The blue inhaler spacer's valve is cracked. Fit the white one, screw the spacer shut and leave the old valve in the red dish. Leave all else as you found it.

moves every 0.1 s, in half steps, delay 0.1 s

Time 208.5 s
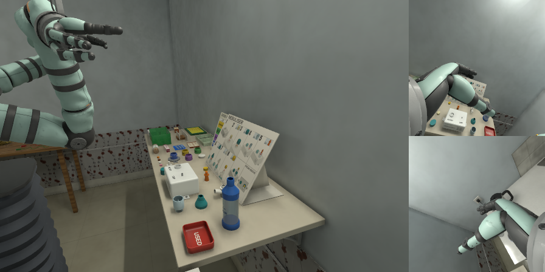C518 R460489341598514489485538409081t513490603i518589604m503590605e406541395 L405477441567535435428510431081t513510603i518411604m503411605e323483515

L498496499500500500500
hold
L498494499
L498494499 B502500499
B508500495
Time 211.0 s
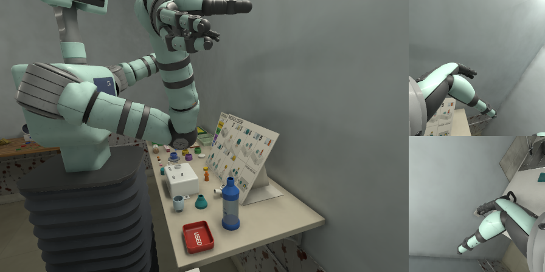C518 R505489313584515448446538425081t513490603i518589604m503590605e480541386 L499478427532535412405509469081t513510603i518411604m503411605e455483530

hold
hold
hold
hold
hold
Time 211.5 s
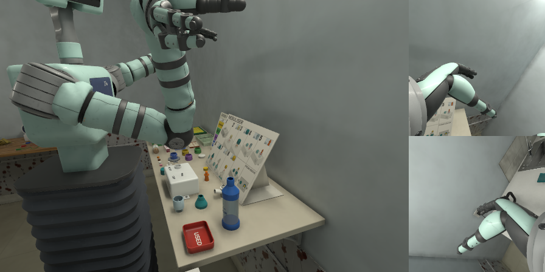C518 R503488314584514448447538425081t513490603i518589604m503590605e480541386 L497477428532535412405510469081t513510603i518411604m503411605e456483530

hold
hold
R492496500 L492496500
R496498501499504496500
R500500502498510492500e494524477
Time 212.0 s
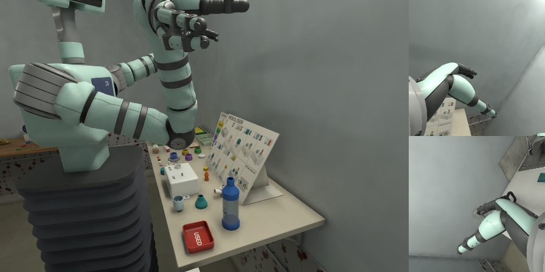C518 R504489314584514448447538425081t513490603i518589604m503590605e480541386 L498478428532535412405509469081t513510603i518411604m503411605e456483530

R504502501498518484500e490540451
R509504502496524478500e486548436
R510506506494530475500e479550427
R509510512489532472500e475546426
R511512520482534470500e472542437
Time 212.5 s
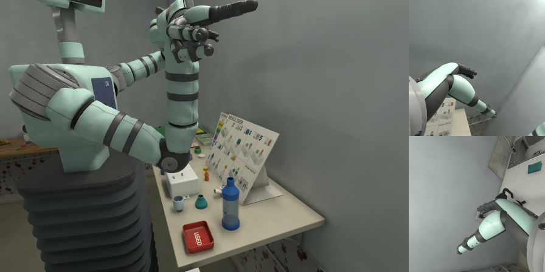C518 R506490315571497430439546436081t513490603i518589604m503590605e476551373 L498478428532535412405509469081t513510603i518411604m503411605e456483530

R513514526474534470500 L496498499t500498501i500502501m500503500
R513516536463534470500 L507500496t500495501i500505501m500505500
R514518546456532472500 L520506491500502500500m500505500
R514518554444528475500 L534518481502504501500t500496501m500501500
R513518561437524479500 L545534476502506501500t500489501i500505501m500503500
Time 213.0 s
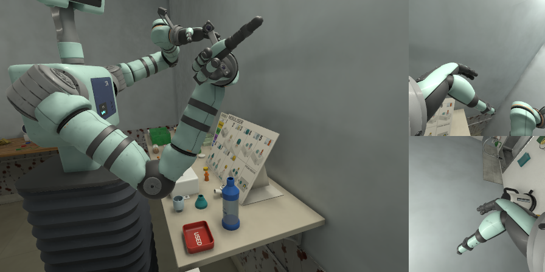C518 R509494324540455420432544441081t513490603i518589604m503590605e469561360 L501479426531535412405509470078t513506604i518416605m503415605e457484528

R513520567430518485500 L542550477502506501500t500499500i500501500
R512518571427512490500e477508452 L534562481503508503500t500493501i500505501m500503500
R509518576425508497500e480502447 L528568487505508503500t500504499i500499499m500501500
R510518578424506503500 L522572490504510501500
R510522580423504507500 L520574491504510501500
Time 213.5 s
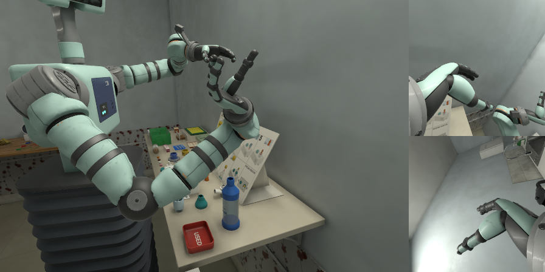C518 R512498343525413458428512432081t513490603i518589604m503590605e461565348 L512494421525539411403508476069t513500605i518420606m503418605e463495524

R511524582424506511500t500502501i500498501m500497500 L519574493505508503500
R513526581426508517500t500508501i500492501m500492500 L519574493505508503500
R517530582427510521500t500506501i500494501m500499500 L517576494503510503500
R519532582429514520500t500517503i500489502m500493500 L515574494503510503500
R521532581429518522500t500504500i500498500m500496500e494466444 L513576495505508503500
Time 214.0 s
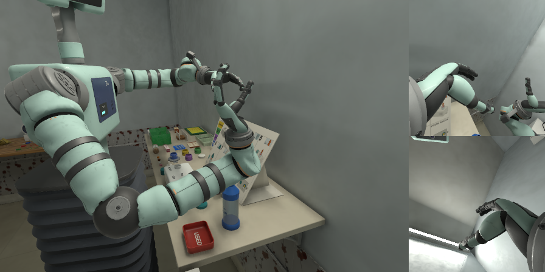C518 R518508370539412527427453451075t513496605i518582606m503585605e457563334 L518518418514543411401506487074t513504604i518418605m503418605e465509523

R522532579432522526500i500497500e493460442 L511576495504508501500
R525534574435524527500t500499500 L511576495504510501500
R528532569437526528500t500518500i500488501m500493500 L509574496504510501500
R531530564443526529500t500501500i500501500m500499500 L507576496505508503500
R528530555450524531500t500513499i500493500m500495500 L509576496505508503500
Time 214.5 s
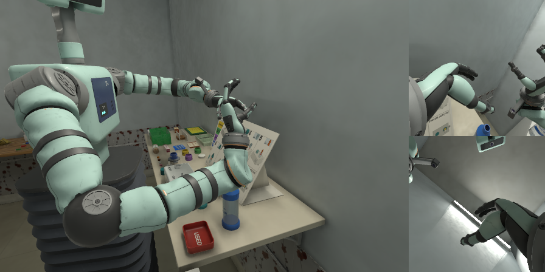C518 R525519389563448558437422499062t513503606i518577606m504580605e454554321 L521537416506547412400505495074t513504604i518418605m503418605e465521521

R526530547455522534500t500490499i500506499m500502500 L507576496506510500500
R523530542460520537500t500492499i500504499m500501500 L505578497506508500500
R520530536464518538500 L505576495504508501500e499538480
R512534530467516541500 L503576495504508501500e499534480
R507536527470514545500 L501578498504508501500e501524479
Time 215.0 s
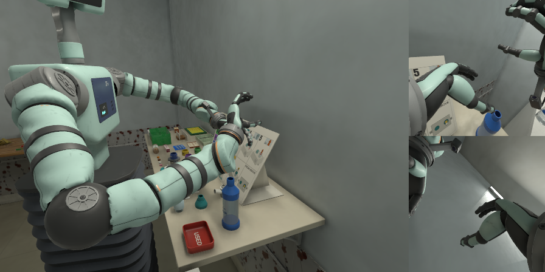C518 R534533401584502554473415546064t513501605i518578606m504578605e452550316 L524562414497552414400503505074t513504604i518418605m503418605e465530517

R500538523475514546500 L499576496504510501500e502524475
R493542520477512547500 L499576494506510500500e501526473
R487548514477512549500 L495576495507508502500
R483552506480514551500 L493576496505508503500
R480552501483518554500 L490574492504508501500
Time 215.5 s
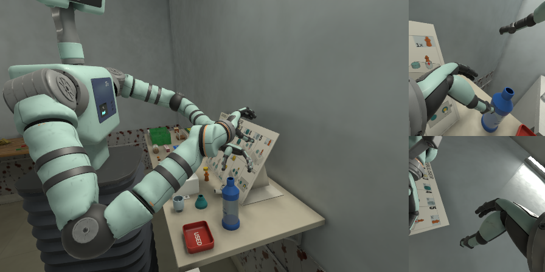C518 R533547406577550538516426565065t513500605i518579605m504579605e445568329 L523584413489556418401501514074t513504604i518418605m503418605e465537510

R474552496485522555500 L485572491504506499500
R469550493487524555500 L484560494
R466548490487526555500 L484542496502500500500
R465546486489530552500 L489522497
R467544484493534551500
